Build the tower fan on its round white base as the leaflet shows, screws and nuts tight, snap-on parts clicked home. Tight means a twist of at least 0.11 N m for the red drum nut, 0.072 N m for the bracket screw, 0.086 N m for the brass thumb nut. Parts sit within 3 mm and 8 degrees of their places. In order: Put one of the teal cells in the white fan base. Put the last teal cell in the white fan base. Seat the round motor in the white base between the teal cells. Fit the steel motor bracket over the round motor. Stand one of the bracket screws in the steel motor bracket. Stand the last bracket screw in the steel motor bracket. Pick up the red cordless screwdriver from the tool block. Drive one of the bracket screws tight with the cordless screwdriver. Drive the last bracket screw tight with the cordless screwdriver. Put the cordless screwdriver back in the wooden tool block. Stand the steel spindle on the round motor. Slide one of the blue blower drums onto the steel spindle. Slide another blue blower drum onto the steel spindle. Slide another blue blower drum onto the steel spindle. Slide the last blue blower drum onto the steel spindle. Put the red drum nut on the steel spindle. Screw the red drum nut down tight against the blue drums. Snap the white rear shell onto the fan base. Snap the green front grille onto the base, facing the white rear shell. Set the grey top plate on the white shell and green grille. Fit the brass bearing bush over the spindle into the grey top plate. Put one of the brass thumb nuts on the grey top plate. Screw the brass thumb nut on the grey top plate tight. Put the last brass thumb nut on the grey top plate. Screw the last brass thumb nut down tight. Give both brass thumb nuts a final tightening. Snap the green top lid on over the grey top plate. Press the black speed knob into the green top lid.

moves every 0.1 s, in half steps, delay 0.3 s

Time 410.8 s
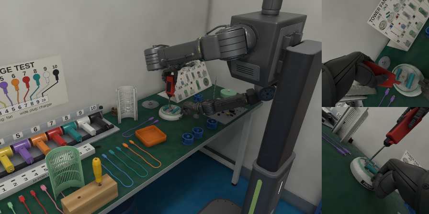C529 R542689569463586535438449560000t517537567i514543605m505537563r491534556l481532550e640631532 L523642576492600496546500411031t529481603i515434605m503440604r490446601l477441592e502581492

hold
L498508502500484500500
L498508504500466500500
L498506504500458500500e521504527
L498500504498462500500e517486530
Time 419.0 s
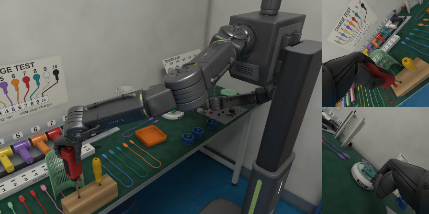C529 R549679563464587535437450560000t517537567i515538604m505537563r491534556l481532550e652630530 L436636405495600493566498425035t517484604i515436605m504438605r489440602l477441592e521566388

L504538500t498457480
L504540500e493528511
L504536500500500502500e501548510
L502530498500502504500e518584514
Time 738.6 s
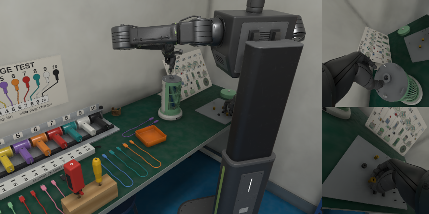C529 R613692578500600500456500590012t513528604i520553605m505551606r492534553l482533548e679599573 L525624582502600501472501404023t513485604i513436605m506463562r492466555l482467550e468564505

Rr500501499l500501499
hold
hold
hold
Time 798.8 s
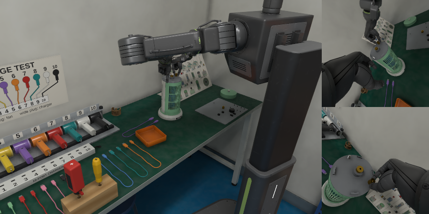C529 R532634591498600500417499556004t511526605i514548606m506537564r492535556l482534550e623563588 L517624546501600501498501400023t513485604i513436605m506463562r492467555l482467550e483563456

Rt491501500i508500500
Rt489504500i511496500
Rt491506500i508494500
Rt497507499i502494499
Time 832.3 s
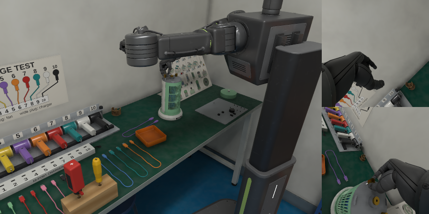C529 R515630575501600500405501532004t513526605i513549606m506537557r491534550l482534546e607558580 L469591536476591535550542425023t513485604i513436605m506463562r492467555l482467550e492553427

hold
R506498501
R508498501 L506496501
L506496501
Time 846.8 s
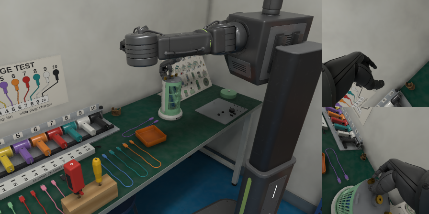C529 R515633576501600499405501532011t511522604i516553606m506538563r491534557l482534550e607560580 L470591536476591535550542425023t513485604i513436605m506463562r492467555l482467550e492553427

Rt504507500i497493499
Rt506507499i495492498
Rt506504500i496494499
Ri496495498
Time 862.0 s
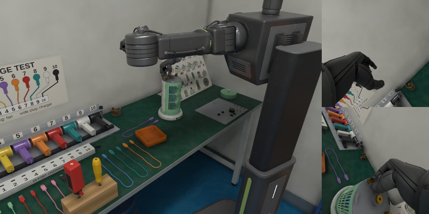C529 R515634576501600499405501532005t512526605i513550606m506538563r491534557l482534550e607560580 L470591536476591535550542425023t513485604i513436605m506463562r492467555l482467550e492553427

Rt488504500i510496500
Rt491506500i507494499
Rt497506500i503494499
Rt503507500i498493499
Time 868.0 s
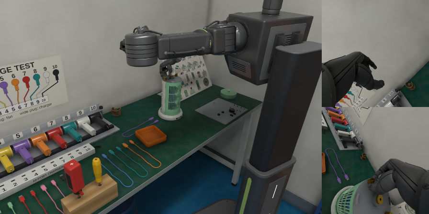C529 R515634576501600499405501532010t514523604i513553606m506538563r491534557l482534550e607561580 L470591536476591535550542425023t513485604i513436605m506463562r492467555l482467550e492553427

Rt496506500i504494499
Rt502507500i498493499
Rt506508499i495492498
Rt507505500
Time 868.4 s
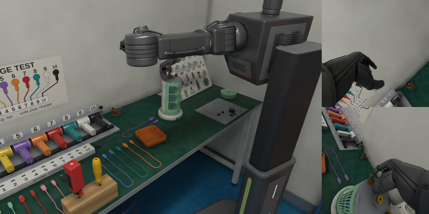C529 R515634576501600499405501532006t503525605i523550606m506538563r491534557l482534550e607561580 L470591536476591535550542425023t513485604i513436605m506463562r492467555l482467550e492553427

hold
Ri497495498
Rt505503499i496496498
Rt507503499
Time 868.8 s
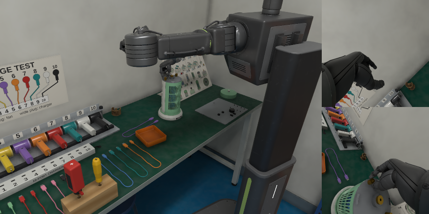C529 R515634575501600499405501532000t505531605i522546606m506538563r491534557l482534550e606561580 L470591536476591535550542425023t513485604i513436605m506463562r492467555l482467550e492553427

Ri496495498
Rt507504499i496494498
Rt507504498i496494498
hold
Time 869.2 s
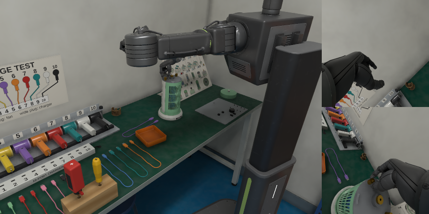C529 R515634576501600500405501532001t507529605i519548606m506538563r491534557l482534550e607561580 L470591536476591535550542425023t513485604i513436605m506463562r492467555l482467550e492553427

Rt503499500i498500500
Rt502497500i499503500
Rt502495500i500505500
Rt500496500i501504500
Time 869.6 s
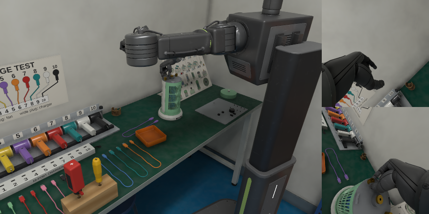C529 R515634576501600500405501532004t512527605i513549606m506538563r491534557l482534550e607561580 L470591536476591535550542425023t513485604i513436605m506463562r492467555l482467550e492553427

Rt494498500i505501500
Rt490502500i510497500
Rt489505500i510495500
Rt493506499i506494499
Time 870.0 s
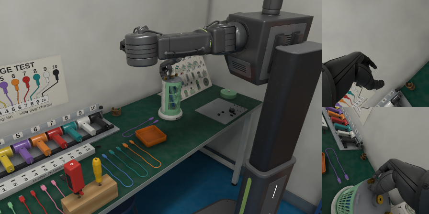C529 R515634576501600499405501532011t513522605i514553606m506538563r491534557l482534550e607561580 L470591536476591535550542425023t513485604i513436605m506463562r492467555l482467550e492553427

Rt499507500i500494499
Rt505508499i496493498
Rt506507499i495493498
Rt506503500i496495499
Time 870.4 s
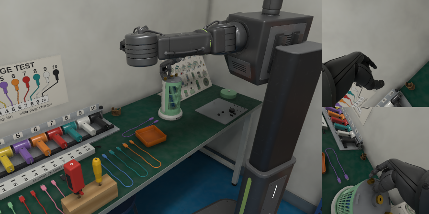C529 R515634576501600499405501532003t501527604i524548606m506538563r491534557l482534550e607561580 L470591536476591535550542425023t513485604i513436605m506463562r492467555l482467550e492553427

hold
Rt506502499i497495498
Rt506502499i496495498
Rt507502499
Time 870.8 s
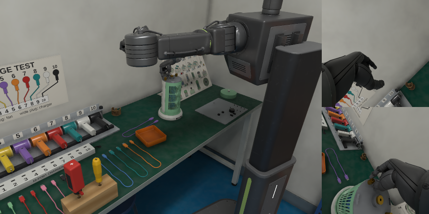C529 R515634575501600499405501532000t505531604i521547606m506538563r491534557l482534550e606561580 L470591536476591535550542425023t513485604i513436605m506463562r492467555l482467550e492553427

Rt507503499i496495498
Rt507504499
Rt507504499i497494498
hold
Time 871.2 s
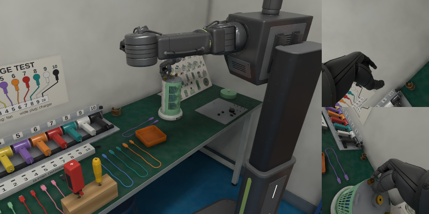C529 R515634576501600499405501532001t508529604i517548606m506538563r491534557l482534550e607561580 L470591536476591535550542425023t513485604i513436605m506463562r492467555l482467550e492553427

Rt504497500i499502499
Rt503494500i499505500
Rt502495500i500505500
Rt497497500i504503500
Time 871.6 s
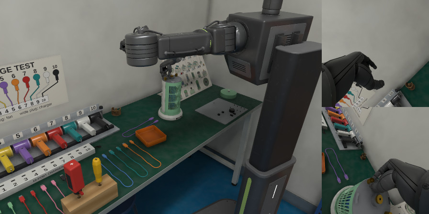C529 R515634576501600500405501532003t511528604i513548606m506538563r491534557l482534550e607561580 L470591536476591535550542425023t513485604i513436605m506463562r492467555l482467550e492553427

Rt491501500i508499500
Rt488504500i510496500
Rt492506500i508494500
Rt498506500i503494499
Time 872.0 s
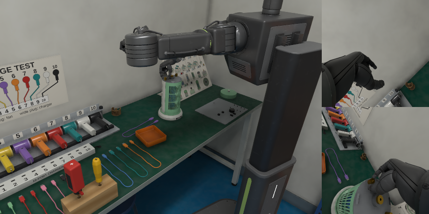C529 R515634575501600500405501532011t511522605i515553606m506538563r491534557l482534550e607561580 L470591536476591535550542425023t513485604i513436605m506463562r492467555l482467550e492553427

Rt503507500i498493499
Rt506508499i495492498
Rt506504500i496494499
hold
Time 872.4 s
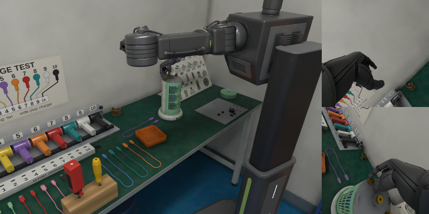C529 R515634576501600499405501532001t502528605i524547606m506538563r491534557l482534550e607561580 L470591536476591535550542425023t513485604i513436605m506463562r492467555l482467550e492553427

Rt505502499i496495498
Rt506502499
Rt507502499i496496498
Rt507503499i496495498
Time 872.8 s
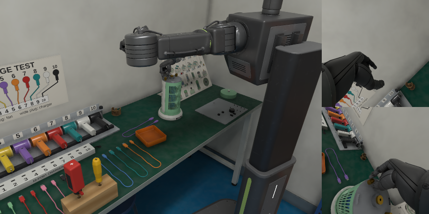C529 R515634576501600499405501532000t505531605i522546606m506538563r491534557l482534550e607561580 L470591536476591535550542425023t513485604i513436605m506463562r492467555l482467550e492553427

Rt507504499i496495498
Rt507505499i497494498
Ri498494498
Rt503499500i498501500
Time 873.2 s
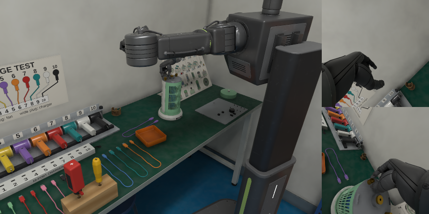C529 R515634576501600499405501532002t509528605i517548606m506538563r491534557l482534550e607561580 L470591536476591535550542425023t513485604i513436605m506463562r492467555l482467550e492553427

Rt503496500i499503500
Rt502495500i499505500
Rt499496499i502503499
Rt493499500i506501500
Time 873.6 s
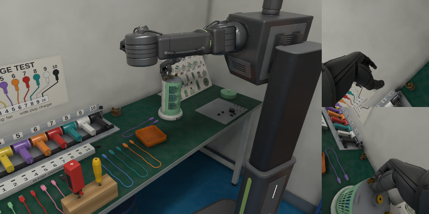C529 R515634576501600499405501532005t512526605i513550606m506538563r491534557l482534550e607561580 L470591536476591535550542425023t513485604i513436605m506463562r492467555l482467550e492553427

Rt489503500i510497500
Rt489505500i510495500
Rt495506499i505494499
Rt501507500i499493499
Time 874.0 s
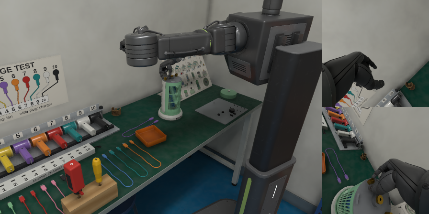C529 R515634576501600499405501532010t511522605i515553606m506538563r491534557l482534550e607561580 L470591536476591535550542425023t513485604i513436605m506463562r492467555l482467550e492553427

Rt506508500i496492499
Rt506507499i495493498
Rt505503499i496495498
Rt505502499
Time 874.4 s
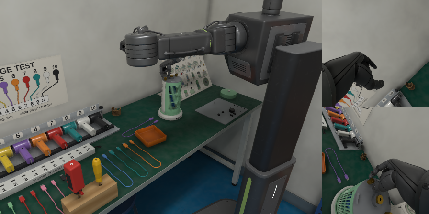C529 R515634576501600499405501532000t503530605i523546606m506538563r491534557l482534550e607561580 L470591536476591535550542425023t513485604i513436605m506463562r492467555l482467550e492553427

Rt506502499i497496498
Rt506503499i496496498
Rt507503499i496495498
Rt507504499i496495498
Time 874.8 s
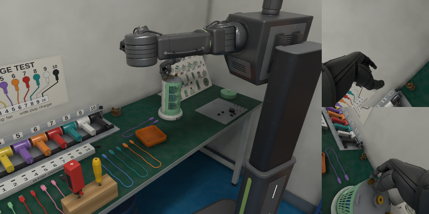C529 R515634575501600499405501532000t505530604i521546606m506538563r491534557l482534550e606561580 L470591536476591535550542425023t513485604i513436605m506463562r492467555l482467550e492553427

Rt507504499i497494498
hold
Rt505506498i499494498
Rt503497500i499502500
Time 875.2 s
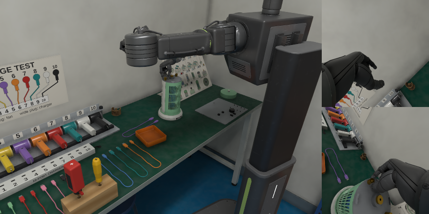C529 R515634576501600499405501532003t510528605i516548606m506538563r491534557l482534550e607561580 L470591536476591535550542425023t513485604i513436605m506463562r492467555l482467550e492553427

Rt502495500i499505500
Rt500495500i500504500
Rt495498500i504502500
R504500498t491501500i509499500
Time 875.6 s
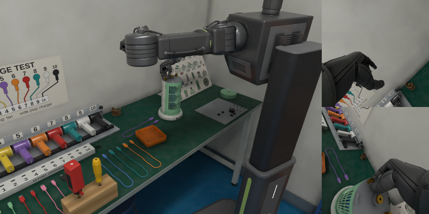C529 R515634576501600499405501532006t513525605i513550606m506538563r491534557l482534550e607561580 L470591536476591535550542425023t513485604i513436605m506463562r492467555l482467550e492553427

Rt489505500i511496500
Rt492506500i507494500
Rt498507500i501493499
Rt504507499i497492498
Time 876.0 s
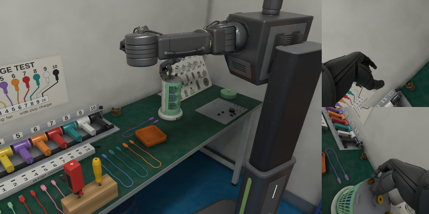C529 R515634576501600500405501532009t507523605i520552606m506538563r491534557l482534550e607561580 L470591536476591535550542425023t513485604i513436605m506463562r492467555l482467550e492553427

Rt506507499i495492498
Rt506504500i496494499
Ri496495499
R504498500t505502500i496495498
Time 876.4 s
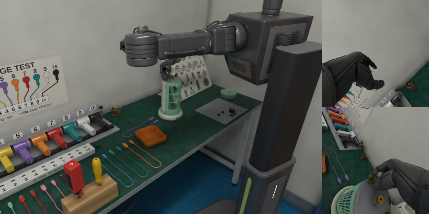C529 R515634575501600499405501532000t504531604i523546606m506538563r491534557l482534550e607561580 L470591536476591535550542425023t513485604i513436605m506463562r492467555l482467550e492553427

Rt506502499i496495497
Rt507503498i496495497
Rt507504498i496495497
Rt507504499i496495498
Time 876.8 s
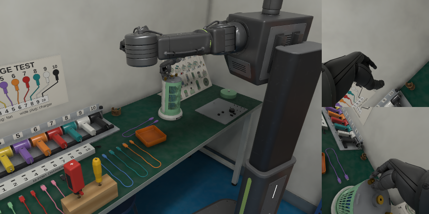C529 R515634575501600499405501532000t506530605i520547607m506538563r491534557l482534550e607561580 L470591536476591535550542425023t513485604i513436605m506463562r492467555l482467550e492553427

hold
Rt506506498
Rt503499500i499501500
Rt502495500i499504500
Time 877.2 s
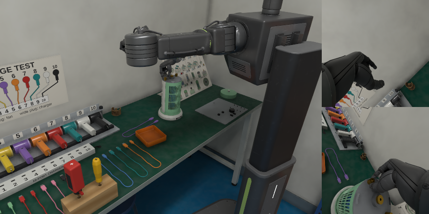C529 R515634576501600499405501532003t511527605i515549606m506538563r491534557l482534550e607561580 L470591536476591535550542425023t513485604i513436605m506463562r492467555l482467550e492553427

Rt501495500i499504500
Rt497497500i502503500
Rt492500500i507500500
Rt489504500i511497500
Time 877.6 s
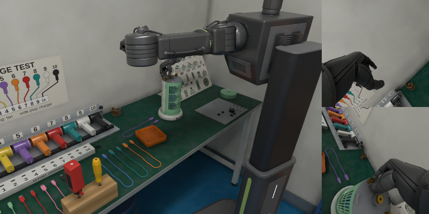C529 R515634576501600499405501532008t514524605i513551606m506538563r491534557l482534550e607561580 L470591536476591535550542425023t513485604i513436605m506463562r492467555l482467550e492553427

Rt490506500i509495500
Rt496506499i504494499
Rt502507500i498493499
Rt506508499i495492498
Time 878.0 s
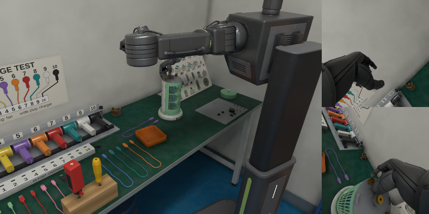C529 R515634576501600499405501532008t504524605i522551606m506538563r491534557l482534550e607561580 L470591536476591535550542425023t513485604i513436605m506463562r492467555l482467550e492553427

Rt507505500
hold
Ri497495498
Rt505502499i496495498
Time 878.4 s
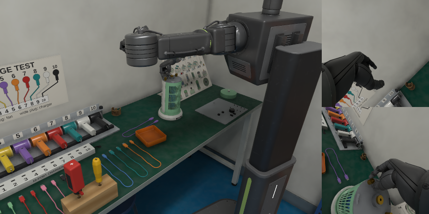C529 R515634576501600499405501532000t504531605i522546606m506538563r491534557l482534550e606561580 L470591536476591535550542425023t513485604i513436605m506463562r492467555l482467550e492553427

Rt507502499i496495498
Ri496495498
Rt507503499i496495498
Rt507504499i496495498
Rt507505498i498494498
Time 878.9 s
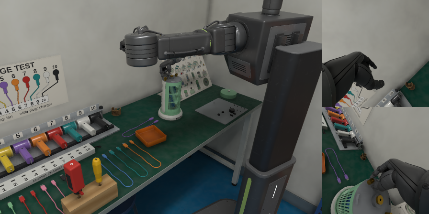C529 R515634576501600499405501532000t506530605i519547606m506538563r491534557l482534550e607561580 L470591536476591535550542425023t513485604i513436605m506463562r492467555l482467550e492553427

Rt505498500i499501500
Rt503496500i499503500
Rt503494500i499505500
Rt500496500i501504500
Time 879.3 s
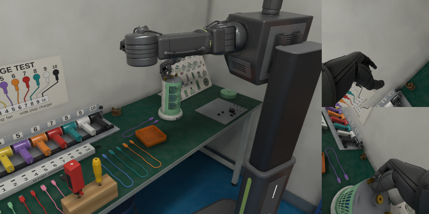C529 R515634576501600500405501532002t510528605i514548606m506538563r491534557l482534550e607561580 L470591536476591535550542425023t513485604i513436605m506463562r492467555l482467550e492553427

Rt494498500i505502500
Rt490502500i510498500
Rt489505500i510495500
Rt493507500i506494500
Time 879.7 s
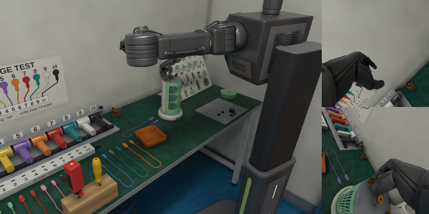C529 R515634575501600499405501532010t513522605i513553606m506538563r491534557l482534550e606561580 L470591536476591535550542425023t513485604i513436605m506463562r492467555l482467550e492553427

Rt499507500i500493499
Rt505508499i496492498
Rt507507499i496492498
Rt506503500i496495499
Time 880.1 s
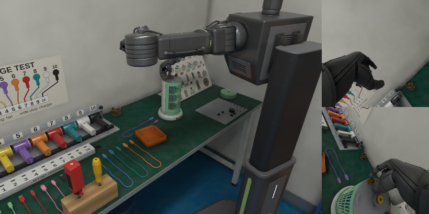C529 R515634576501600499405501532005t502526605i524549606m506538563r491534557l482534550e607561580 L470591536476591535550542425023t513485604i513436605m506463562r492467555l482467550e492553427

Rt505502500
Rt505502500i496496498
Rt506502499
Rt507502499i496495498
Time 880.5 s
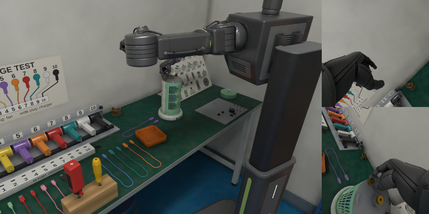C529 R515634576501600499405501532000t505531604i522546606m506538563r491534557l482534550e606561580 L470591536476591535550542425023t513485604i513436605m506463562r492467555l482467550e492553427

Rt507503499i496495498
Rt507504499i496494498
Rt507505499
Rt506505498i499494498
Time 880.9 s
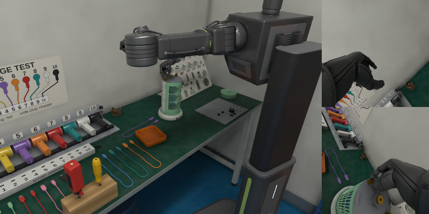C529 R515634576501600499405501532001t507529605i518548606m506538563r491534557l482534550e607561580 L470591536476591535550542425023t513485604i513436605m506463562r492467555l482467550e492553427

Rt503498500i499502500
Rt502495500i499505500
Rt501495500
Rt497497500i504503500
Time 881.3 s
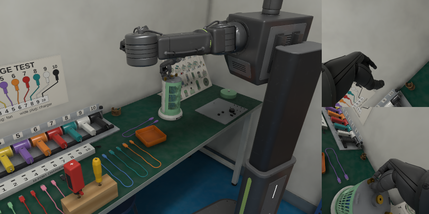C529 R515634576501600499405501532003t512527605i514548606m506538563r491534557l482534550e607561580 L470591536476591535550542425023t513485604i513436605m506463562r492467555l482467550e492553427

Rt491501500i508499500
Rt489504500i511496500
Rt492506499i508494499
Rt497506499i502494499
